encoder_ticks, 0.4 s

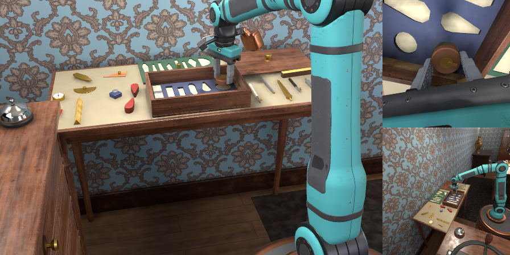R joints 10 8 107 0 65 70, 700 -107 48, 0 0 -100, 98 18 0, 51. Camera -411 651 688, 74 -42 -53, -50 -87 -2
2157,2139,3262,2051,2786,2844,51

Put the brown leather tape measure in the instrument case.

2156,2140,3265,2050,2782,2845,48
